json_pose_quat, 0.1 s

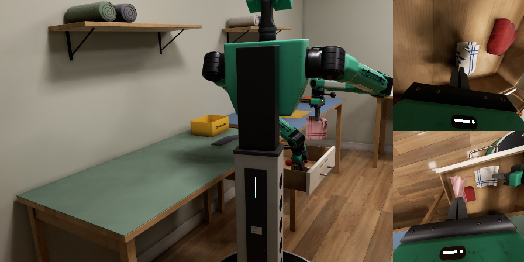R 615 -163 947, -1 0 -100, -97 25 0, 2. L 420 -103 714, 46 -9 -89, 87 -18 46, 2. Base. Camera -1440 -328 1387, 88 40 -24, 40 -91 -6
{"right": {"position": [0.615, -0.163, 0.947], "rotation": [0.002, 0.611, -0.792, -0.001], "gripper": 0.002}, "left": {"position": [0.420, -0.103, 0.714], "rotation": [0.184, 0.752, 0.614, 0.153], "gripper": 0.002}, "base": [0.000, 0.000, 0.000]}

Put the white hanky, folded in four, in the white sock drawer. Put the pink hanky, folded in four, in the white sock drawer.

{"right": {"position": [0.629, -0.137, 0.945], "rotation": [0.000, 0.628, -0.778, 0.002], "gripper": 0.006}, "left": {"position": [0.398, -0.098, 0.694], "rotation": [0.195, 0.750, 0.611, 0.162], "gripper": 0.005}}
